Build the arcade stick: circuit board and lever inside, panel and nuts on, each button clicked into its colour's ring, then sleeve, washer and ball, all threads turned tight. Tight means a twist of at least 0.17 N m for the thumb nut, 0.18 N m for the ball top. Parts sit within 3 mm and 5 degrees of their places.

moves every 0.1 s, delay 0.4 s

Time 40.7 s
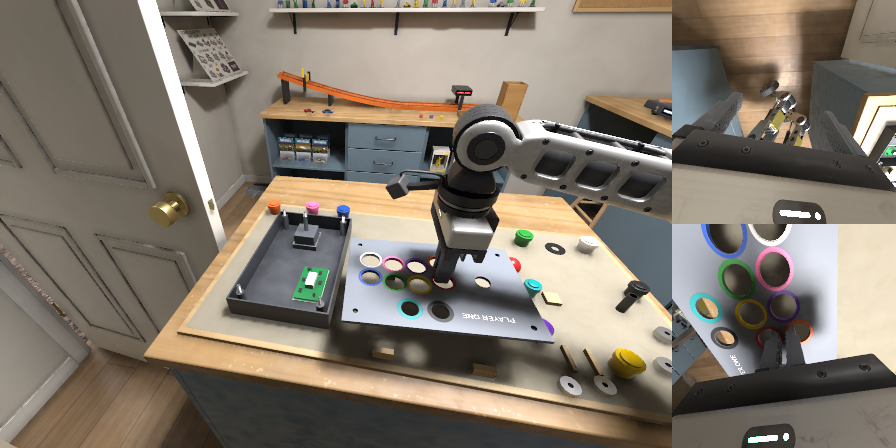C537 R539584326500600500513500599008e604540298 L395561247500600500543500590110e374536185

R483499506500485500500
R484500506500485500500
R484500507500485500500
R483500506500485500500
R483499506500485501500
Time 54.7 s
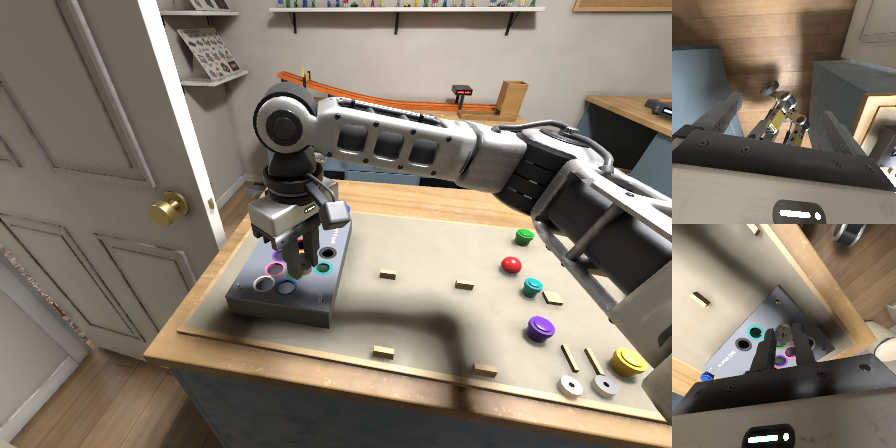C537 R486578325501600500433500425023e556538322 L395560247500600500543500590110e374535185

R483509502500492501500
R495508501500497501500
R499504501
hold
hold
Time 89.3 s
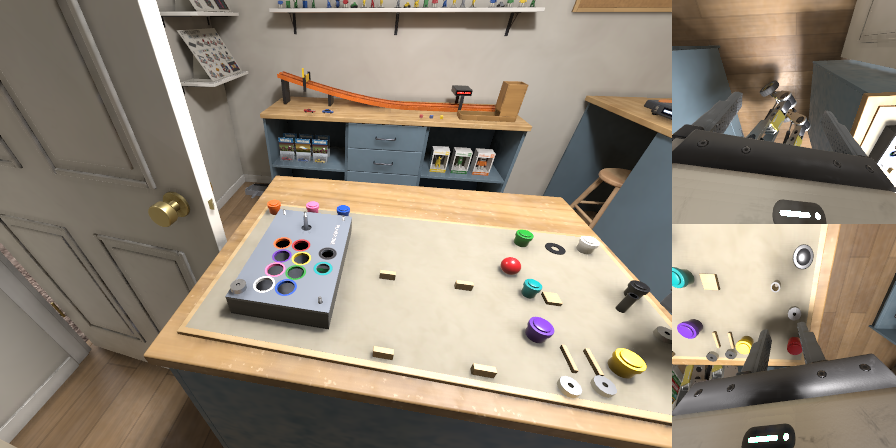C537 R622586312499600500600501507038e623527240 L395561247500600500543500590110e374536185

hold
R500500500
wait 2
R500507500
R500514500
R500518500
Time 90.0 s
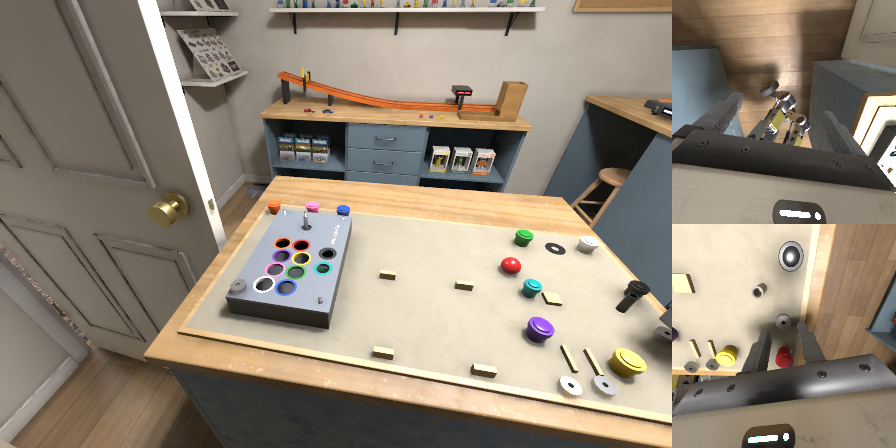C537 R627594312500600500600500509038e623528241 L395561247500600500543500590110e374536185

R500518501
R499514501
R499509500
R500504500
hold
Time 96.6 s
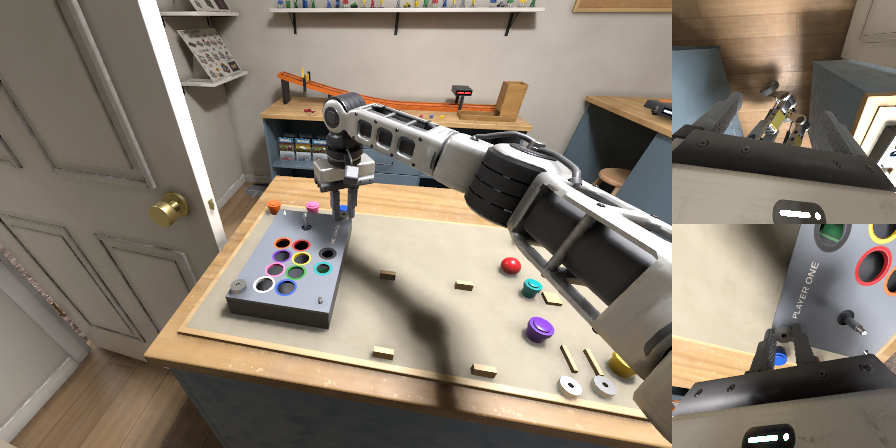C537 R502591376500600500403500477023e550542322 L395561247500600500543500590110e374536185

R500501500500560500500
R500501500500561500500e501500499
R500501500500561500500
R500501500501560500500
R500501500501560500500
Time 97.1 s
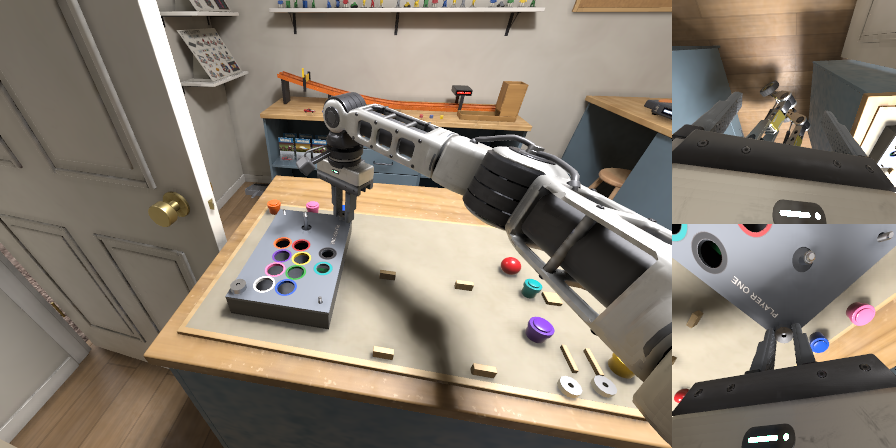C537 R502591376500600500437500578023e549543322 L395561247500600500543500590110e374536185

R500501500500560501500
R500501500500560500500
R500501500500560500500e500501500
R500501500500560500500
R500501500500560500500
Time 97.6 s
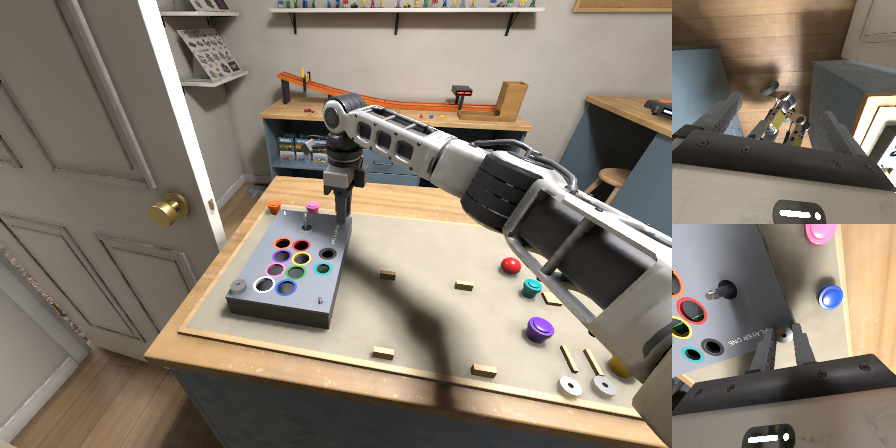C537 R502591376500600500544500590023e549545322 L395561247500600500543500590110e374536185

R500501500500560500500
R500501500501560500500
R500501500501560500500e500503500
R500501500500560500500
R500501500500560500500
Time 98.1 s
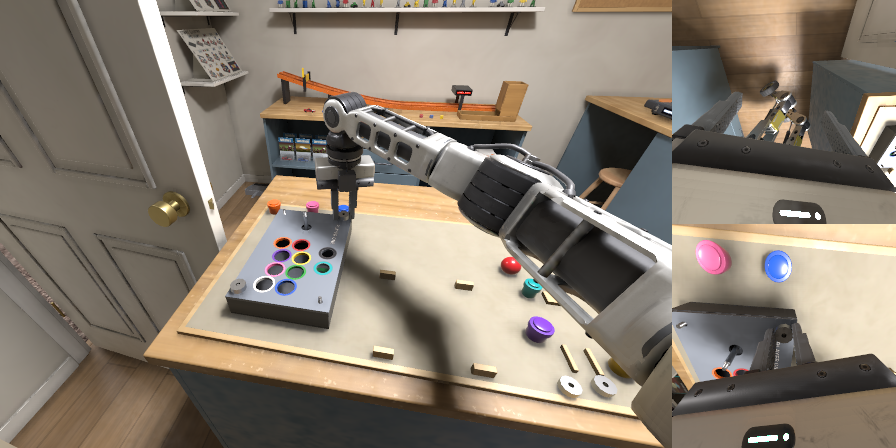C537 R502591376500600500600500500023e549546322 L395561247500600500543500590110e374536185

R500501500500560500500
R500501500500560500500e500501499
R500501500501560500500
R500501500501556500500
R500501500500535500500
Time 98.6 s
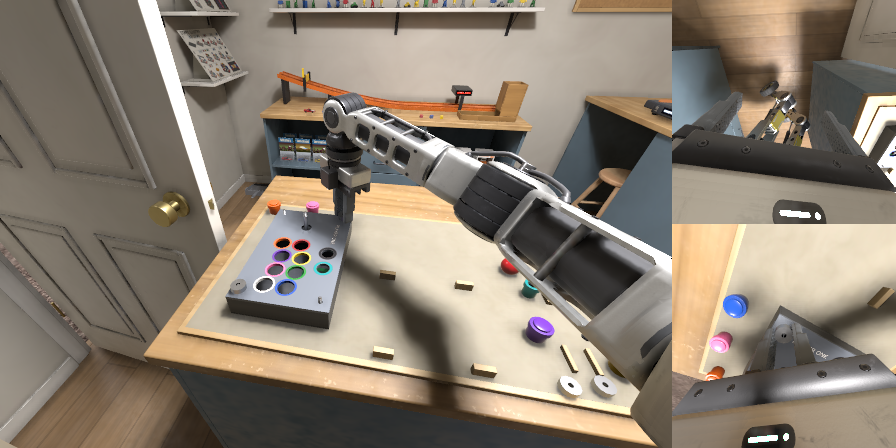C537 R502591376500600500543500410023e548548322 L395561247500600500543500590110e374536185

R500500500500513500500
hold
hold
R500501500500500500510
R500501500500500500509
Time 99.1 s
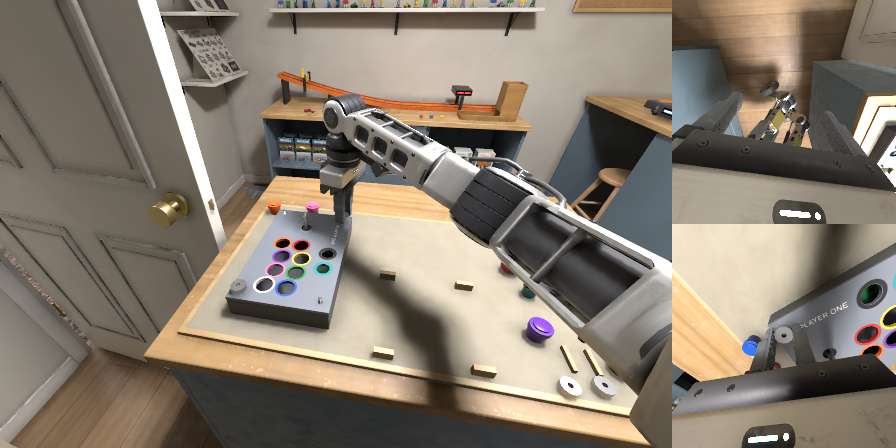C537 R502591376500600500450500413023e547550321 L395561247500600500543500590110e374536185

hold
hold
R500499500500495500500
R500499500500475500500
R500500500500453500500
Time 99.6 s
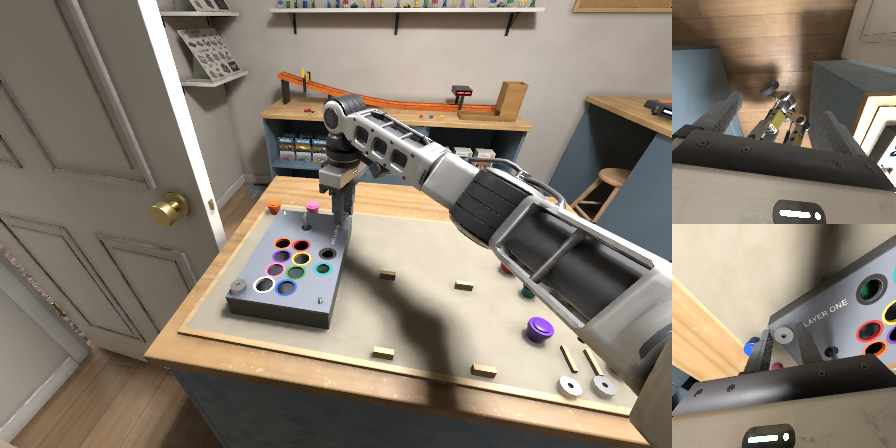C537 R502591376500600500448500414033e547550321 L395561247500600500543500590110e374536185

R500500500500443500500
R500500500500441500500
R500500500500441500500e503494502
R500500500499441500500
R500500500499441500500
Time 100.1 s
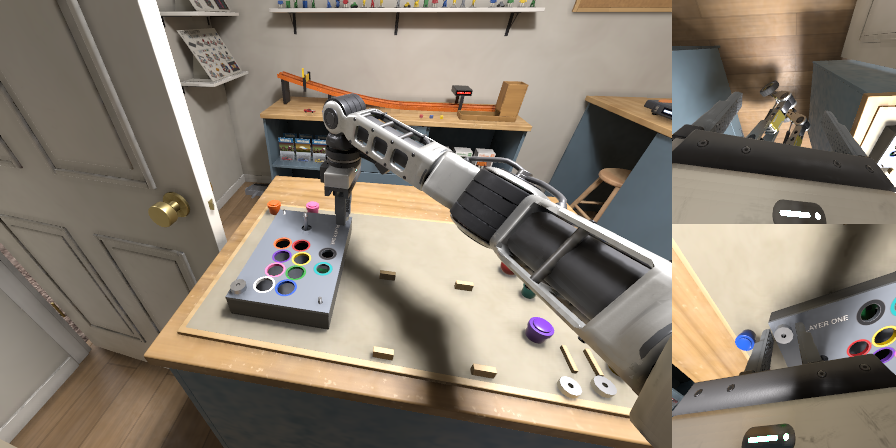C537 R502591376500600500482500402032e547549321 L395561247500600500543500590110e374536185

R500500500500440500500
R500500500500440500500
R500500500500441500500
R500500500500441500500e501495502
R500500500500441500500
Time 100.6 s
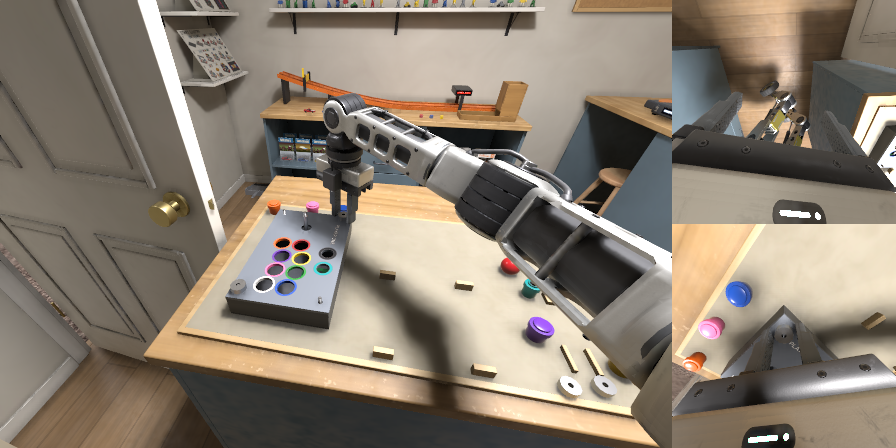C537 R502591376500600500573500431032e548547322 L395561247500600500543500590110e374536185

R500499500500441500500
R500500500500441500500
R500500500500441499500
R500500500500440499500e500494501
R500500500499440500500
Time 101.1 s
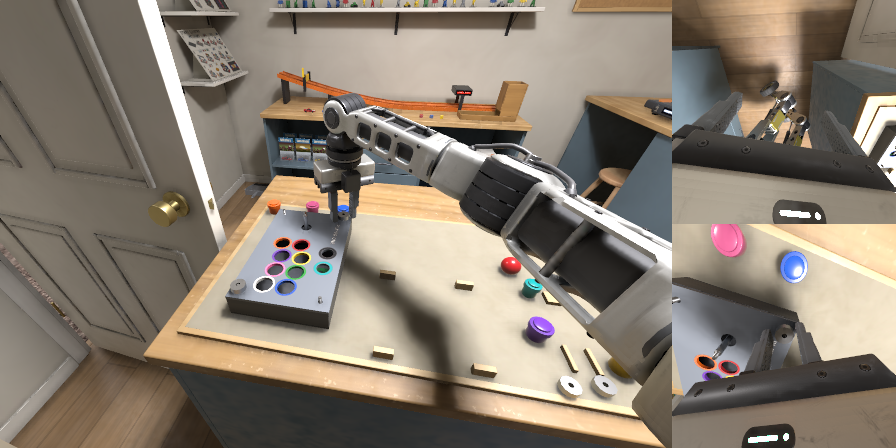C537 R502591376500600500589500545032e549545322 L395561247500600500543500590110e374536185

R501500501500441500500
R500500500500441500500
R500500500500441500500
R499500500500440500500
R500500500500440500500e502495500
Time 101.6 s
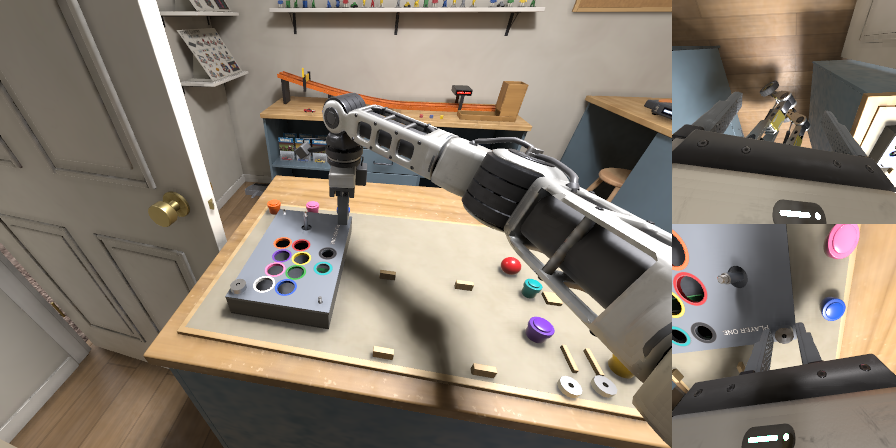C537 R502591376500600500499500600032e549544322 L395561247500600500543500590110e374536185

R500500500500441500500
R500500500500441500500
R499500500500441500500
R500500500500445500483
R500500500500465500500
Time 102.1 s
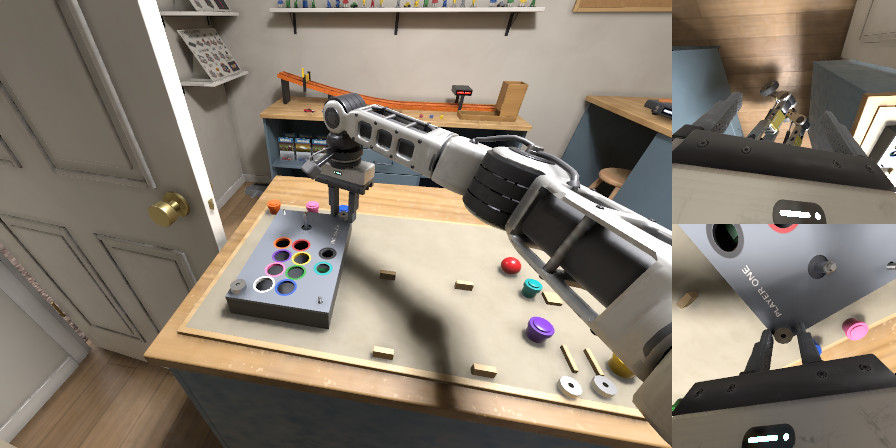C537 R502591376500600500410500543032e550543322 L395561247500600500543500590110e374536185

R500500500500487500500
hold
R500500500500504500500
R500500500500525500500
R500500500500548500500e500500500
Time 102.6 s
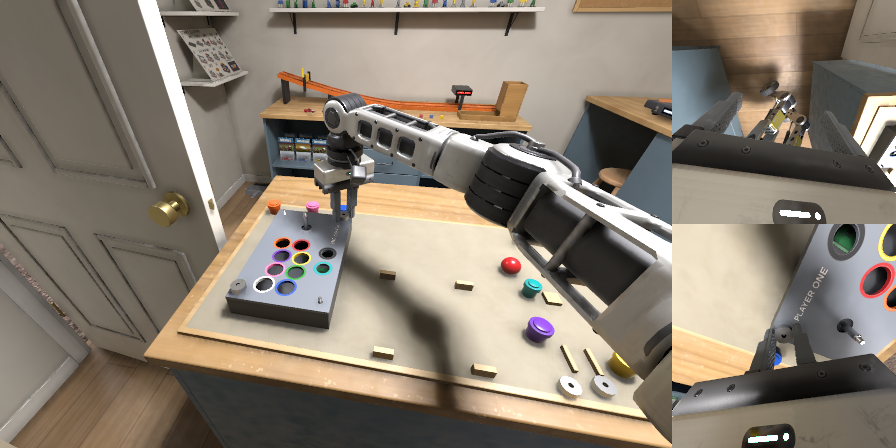C537 R502591376500600500413500452024e550542322 L395561247500600500543500590110e374536185

R500500500500558500500
R500500500500560500500
R500500500500560500500
R500500500501560500500e500501501
R500500500500560500500
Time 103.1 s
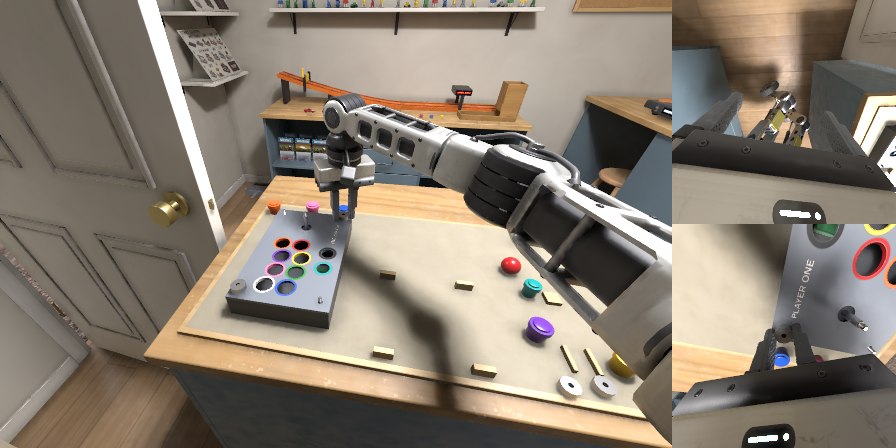C537 R502591376500600500401500484024e550542322 L395561247500600500543500590110e374536185

R500500500500560500500
R500500500500560500500e500500500
R499500500500560500500
R499500500500560500500
R500500500500560500500
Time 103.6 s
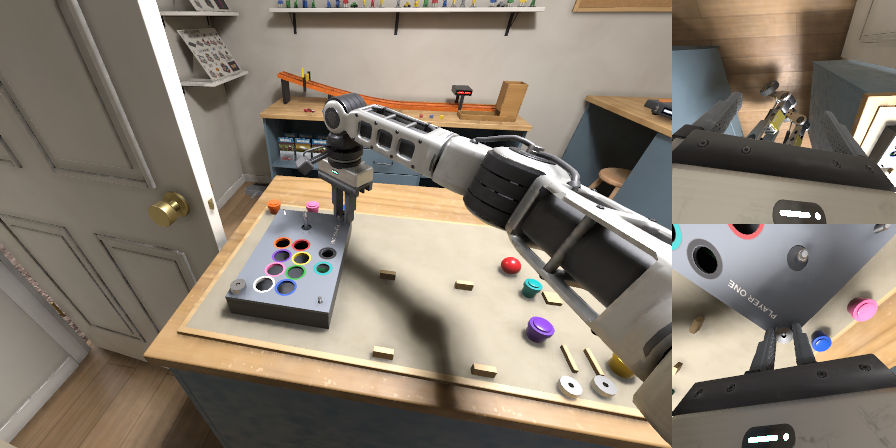C537 R502591376500600500434500575024e549543322 L395561247500600500543500590110e374536185

R500500500501560500500
R500500500501560500500
R500500500500560500500e500499500
R500500500500560500500
R500500500500560500500
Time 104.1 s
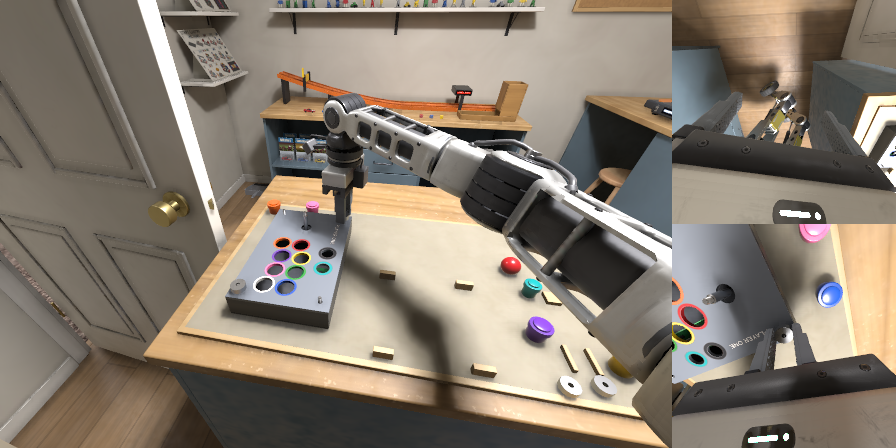C537 R502591376500600500549500587024e549545322 L395561247500600500543500590110e374536185

R500500500500560500500
R500500500500560500500
R500500500500560500500
R500500500501560500500
R500500500500560500500e499501500
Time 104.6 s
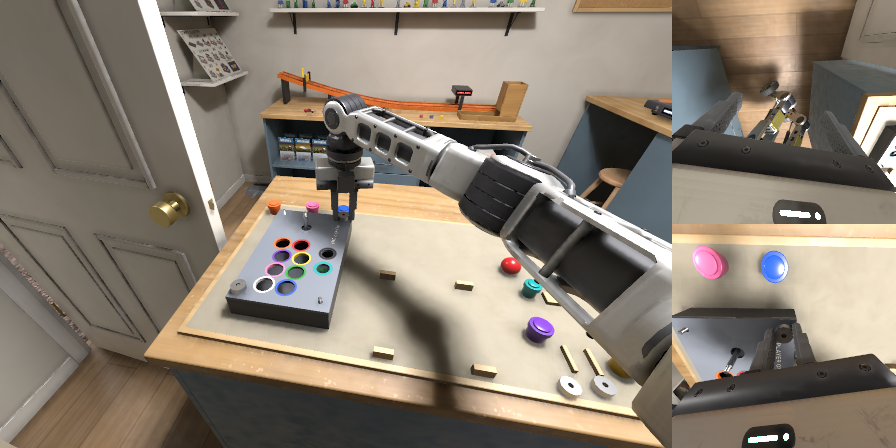C537 R502591376500600500600500494024e549546322 L395561247500600500543500590110e374536185

R500500500500560500500
R500500500501560500500
R500500500500560500500
R500500500500556500500
R500500500501535500500
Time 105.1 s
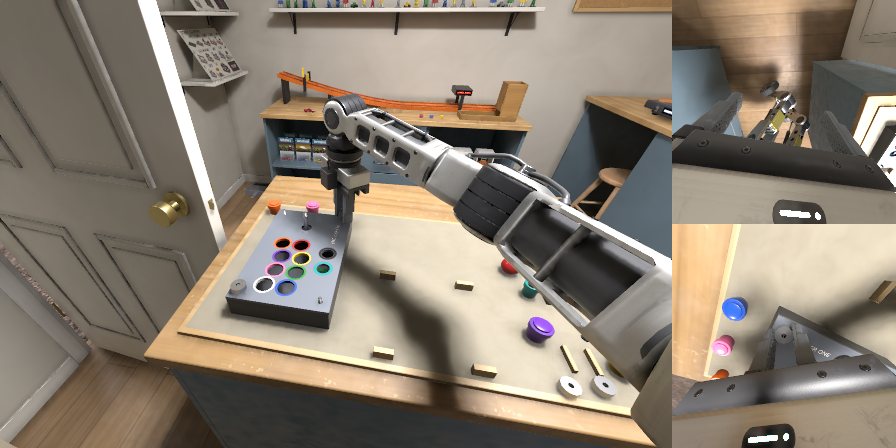C537 R502591376500600500538500407024e548548322 L395561247500600500543500590110e374536185

R500500500500513500500
hold
hold
R500500500500500500510
R500500500500500500508
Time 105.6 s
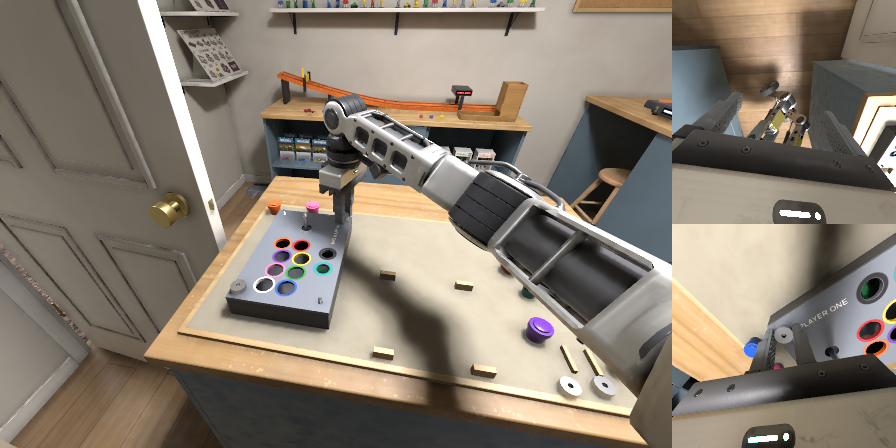C537 R502592376500600500445500416024e547551321 L395561247500600500543500590110e374536185

hold
hold
R500500500500496500500
R500500500500475500500e504494501
R500500500500453500500
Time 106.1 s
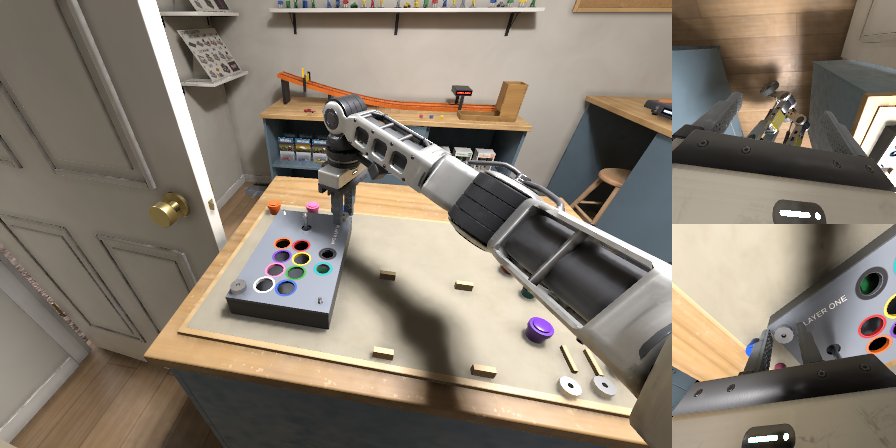C537 R502592376500600500443500418032e547551321 L395561247500600500543500590110e374536185

R500499500500442500500
R500500500500440500500
R500500500500440500500
R500500500500440500500
R500500500500440500500
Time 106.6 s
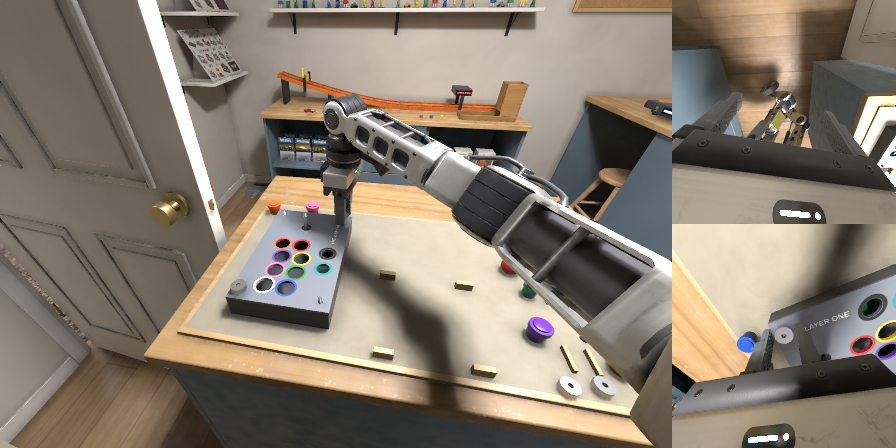C537 R502591376500600500476500403032e548549322 L395561247500600500543500590110e374536185

R500500500500440500500e503494501
R500500500500440500500
R500500500500441500500
R500500500500441499500
R500500500500440499500
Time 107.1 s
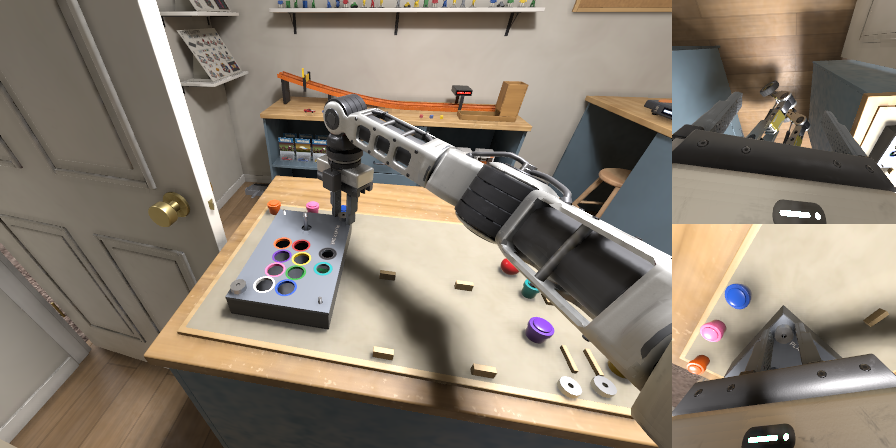C537 R502592376500600500577500436032e548548322 L395561247500600500543500590110e374536185

R500500500499440500500
R500500500499440500500
R500500500500440500500e502494501
R500500500500440500500
R501499500500440500500
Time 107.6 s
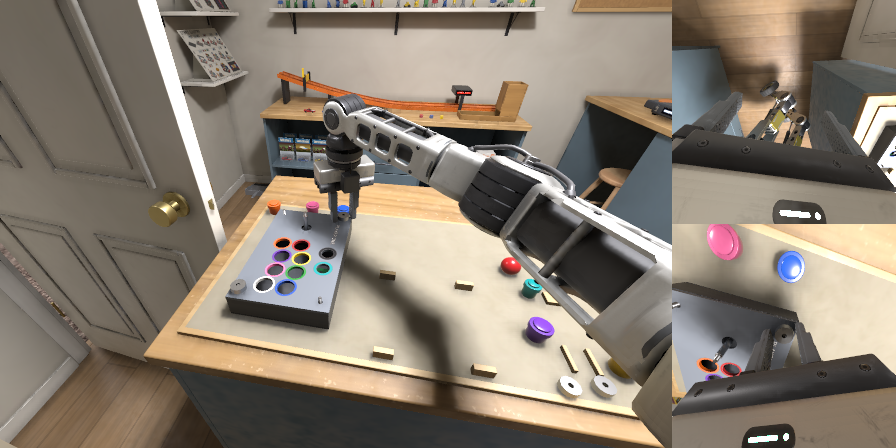C537 R502591376500600500591500541032e549546322 L395561247500600500543500590110e374536185

R500500500500440500500
R500500500500440500500
R500500500500440500500
R500500500500440500500e502495500
R500500500500440500500
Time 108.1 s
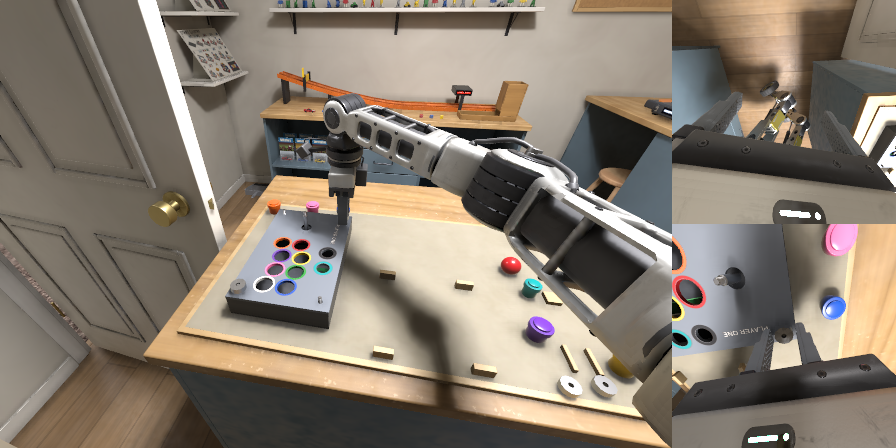C537 R502591376500600500502500600032e549544322 L395561247500600500543500590110e374536185

R500500500500440500500
R499500500500440500500
R499500500500440500500
R500500500500445500484
R500500500500465500500
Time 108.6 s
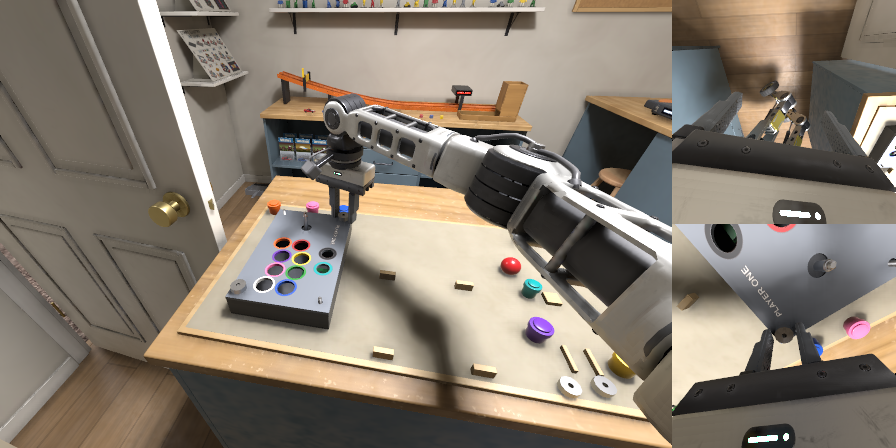C537 R502591376500600500416500555032e550542322 L395561247500600500543500590110e374536185

hold
R500500500500498500500
hold
hold
hold
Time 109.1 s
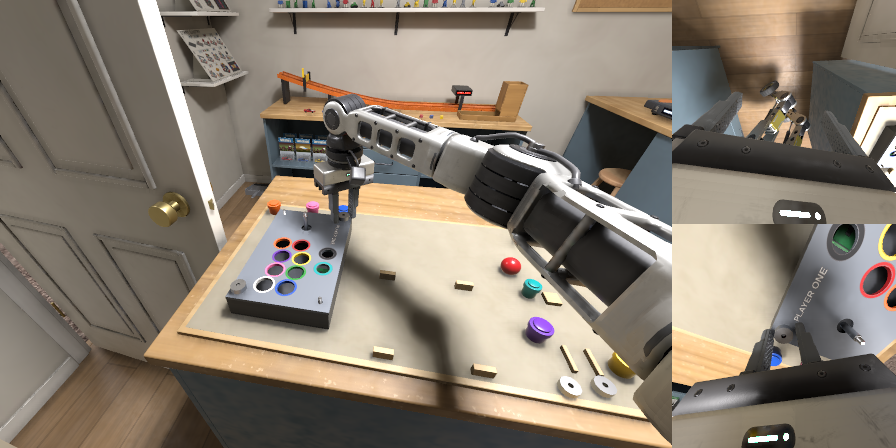C537 R502591376500600500411500455032e550542322 L395561247500600500543500590110e374536185

hold
R500500500500504500493
R500500500500525500500e499498501
R500500500500548500500
R500500500500558500500
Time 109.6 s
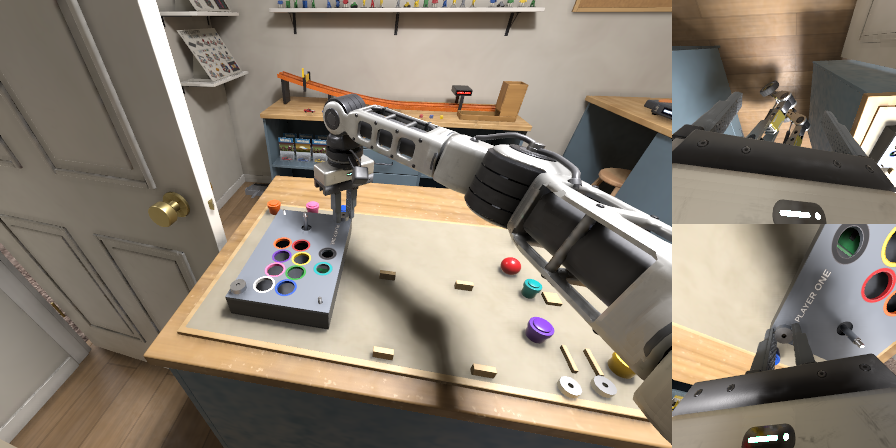C537 R502591376500600500413500451022e550542322 L395561247500600500543500590110e374536185

R500500500500559500500
R500500500500560500500e500499500
R500500500501560500500
R500500500501560500500
R500500500500560500500
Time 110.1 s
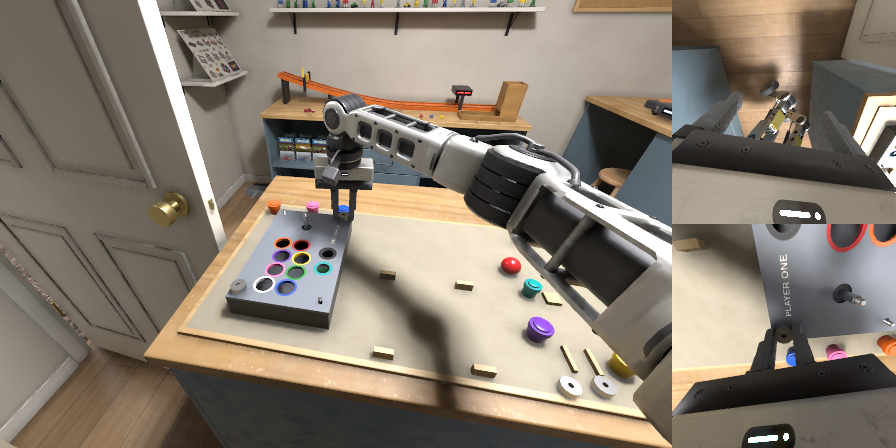C537 R502591376500600500400500507022e550542322 L395561247500600500543500590110e374536185

R500500500500560500500
R500500500500560500500
R500500500501560500500e501501500
R500500500501560500500
R500500500500560500500
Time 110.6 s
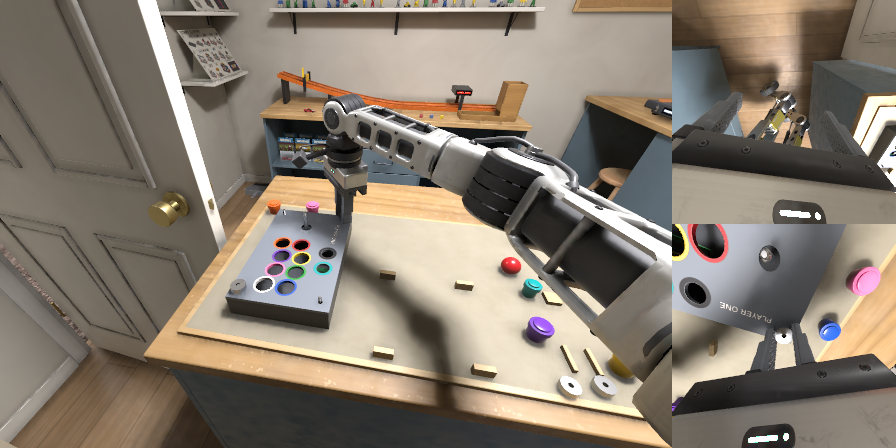C537 R502591376500600500463500593022e549543322 L395561247500600500543500590110e374536185

R500500500500560500500
R500500500500560500500
R500500500501561500500e500502500
R500500500501561500500
R500500500500560500500
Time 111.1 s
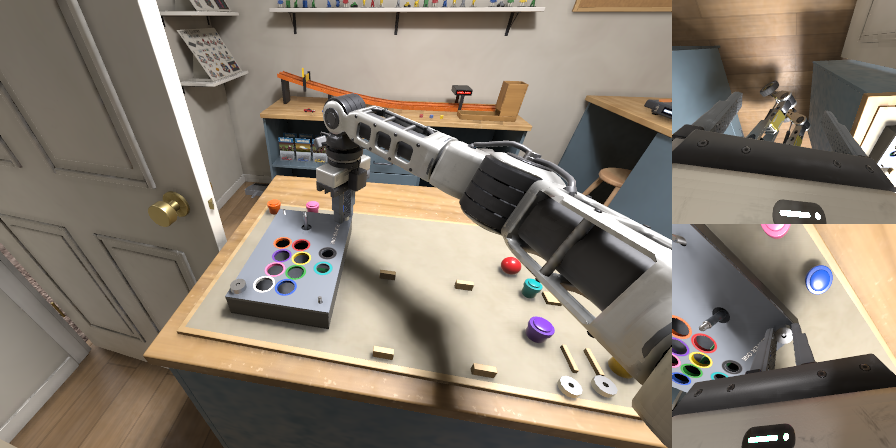C537 R502591376500600500575500566022e549545322 L395561247500600500543500590110e374536185

R500500500500560500500
R500500500500560500500e499501500
R500500500500560500500
R500500500501560500500
R500500500501560500500
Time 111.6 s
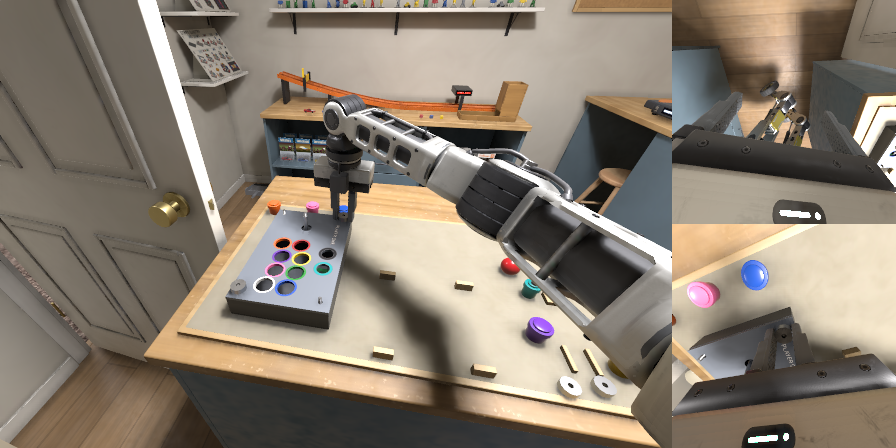C537 R502592376500600500592500460022e548547322 L395561247500600500543500590110e374536185

R500500500501560500500
R500500500501560500500e500502500
R500500500501556500500
R500500500501535500500
R500500500500513500500
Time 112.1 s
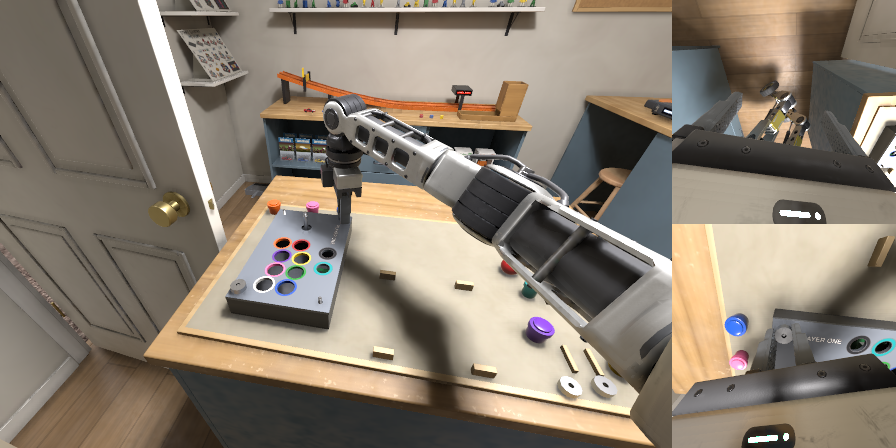C537 R502592376500600500504500400022e547549322 L395561247500600500543500590110e374536185

R500500500500502500500
hold
R500500500500500500510
hold
hold
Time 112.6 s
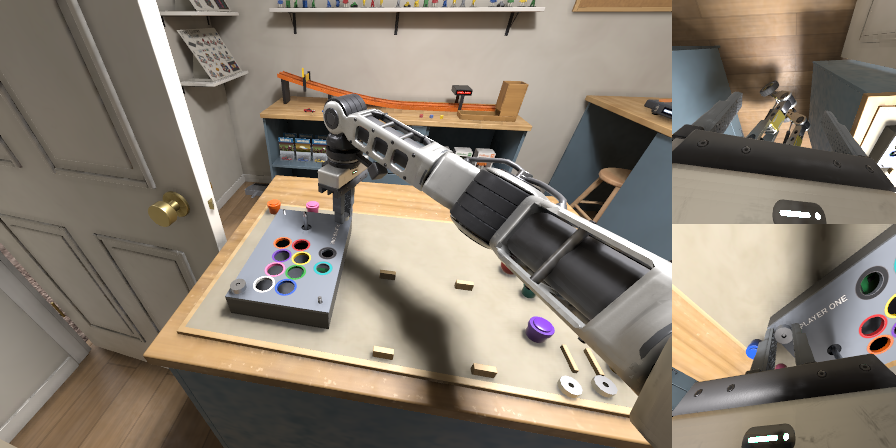C537 R502591376500600500442500418022e547550321 L395561247500600500543500590110e374536185

hold
R500500500500495500500
R500500500500475500500
R500500500500453500500
R500500500500442500500
R500500500500440500500e503494501
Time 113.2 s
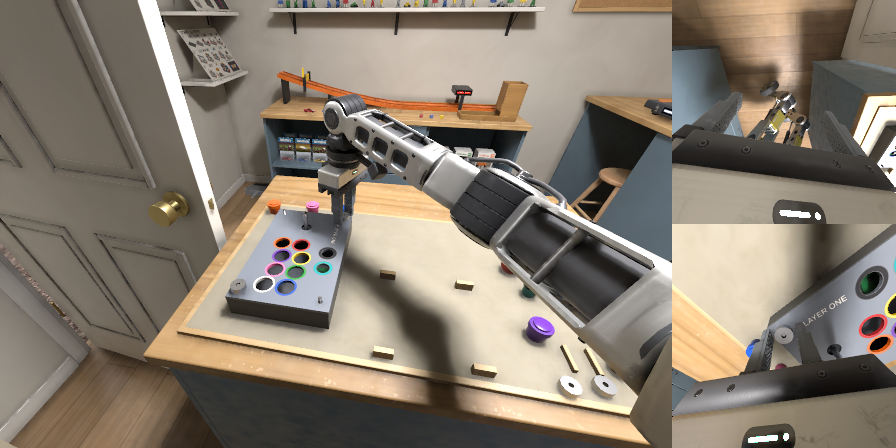C537 R502591376500600500442500418032e547550321 L395561247500600500543500590110e374536185

R500499500500440500500
R500500500500440500500
R500500500500440500500
R500500500500440500500
R500500500500440500500
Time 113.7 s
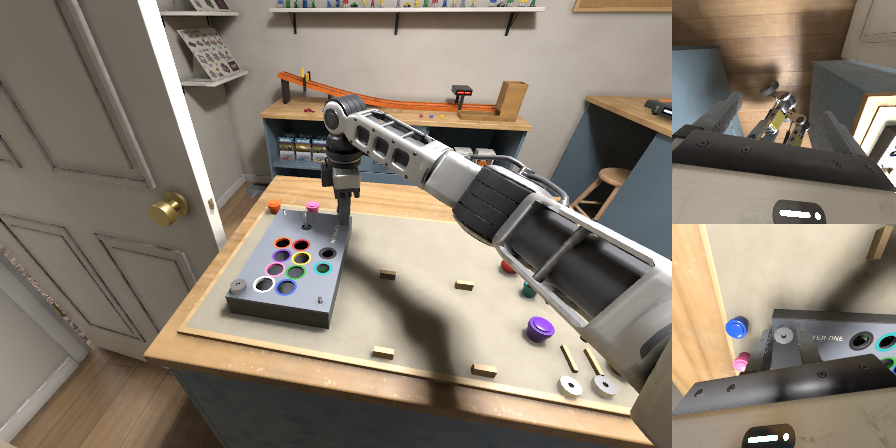C537 R502592376500600500520500402032e548548322 L395561247500600500543500590110e374536185

R500500500499440499500e500492501
R500500501500440499500
R500500501500440500500
R500500500499440500500
R500500499499440500500
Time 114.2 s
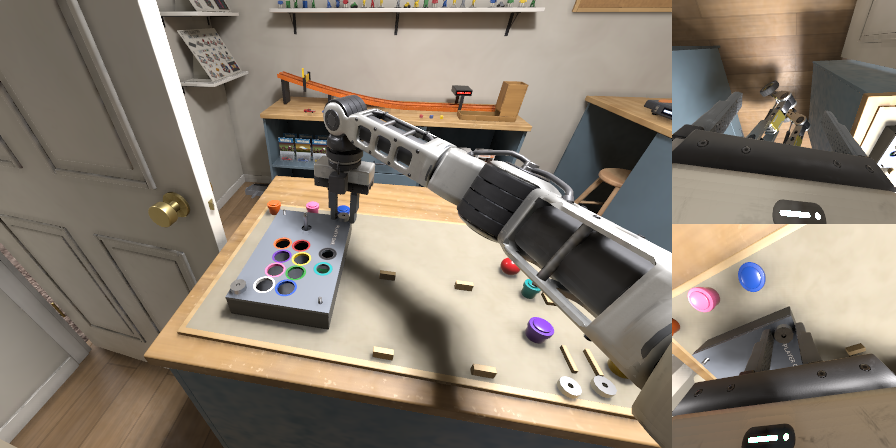C537 R502592376500600500594500465032e549547322 L395561247500600500543500590110e374536185

R500500499500440500500
R500500500500440500500
R500500500500440500500e501495501
R499500500500440500500
R500500501500440500500
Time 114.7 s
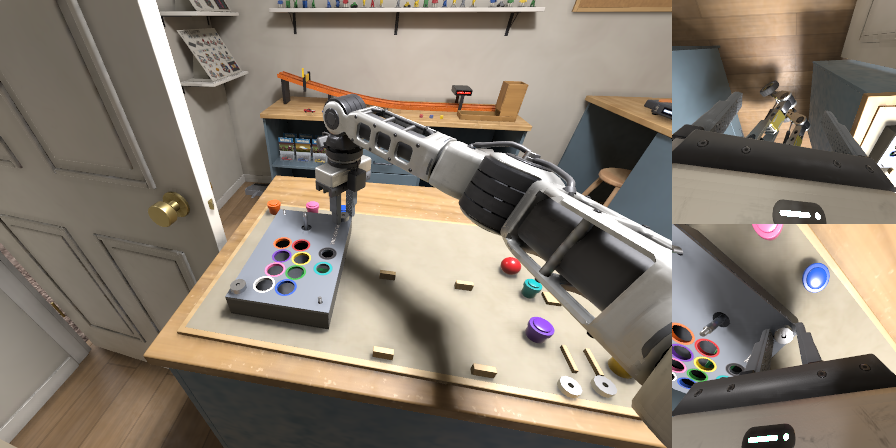C537 R502592376500600500564500577032e549545322 L395561247500600500543500590110e374536185

R500500500500440500500
R500500500500440500500
R500500500500440500500
R500500500500440500500e501494501
R500500500500440500500
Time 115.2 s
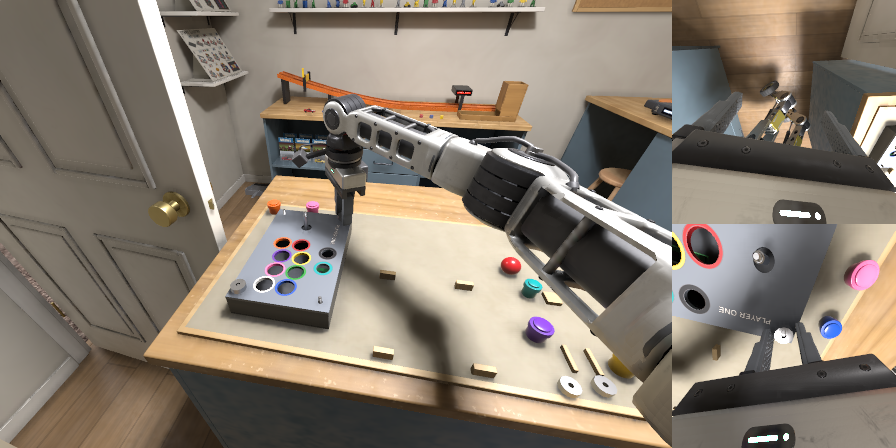C537 R502592376500600500459500591032e549543322 L395561247500600500543500590110e374536185

R500499500500440500500
R500500500500444500484
R500500500500465500500
hold
R500500500500498500500
